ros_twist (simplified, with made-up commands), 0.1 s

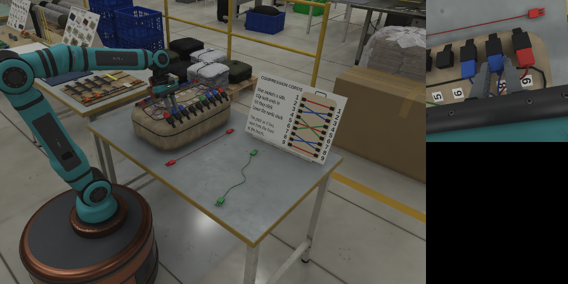R 468 36 180, 14 -33 -93, -92 -39 0, 22. Camera 106 -1217 884, 34 76 -56, 91 -41 0

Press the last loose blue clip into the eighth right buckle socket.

twist: {linear: {x: 0.005, y: -0.009, z: -0.002}, angular: {x: 0.00, y: 0.00, z: 0.00}}
gripper: {position: 0.034}
